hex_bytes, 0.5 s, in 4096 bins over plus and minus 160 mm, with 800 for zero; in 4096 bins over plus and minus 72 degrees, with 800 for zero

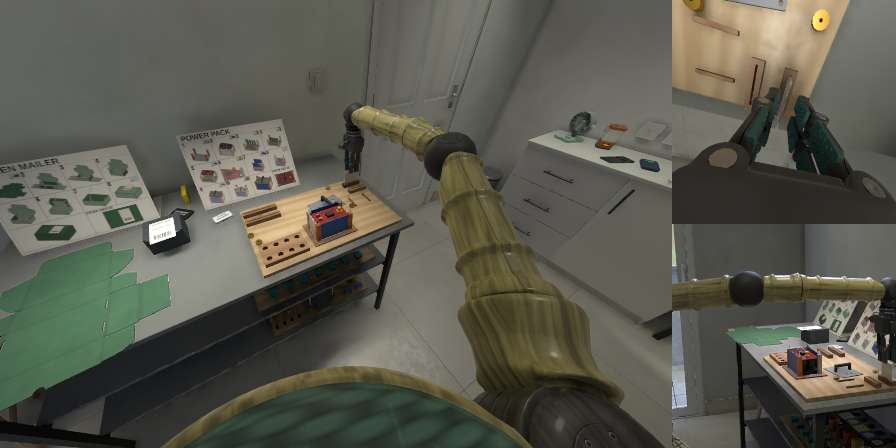R 73 505 947, 0 100 0, -48 0 88, 22. Camera 618, 0 67 74, 100 0 0

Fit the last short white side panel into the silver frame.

8057FF893800800800CDB
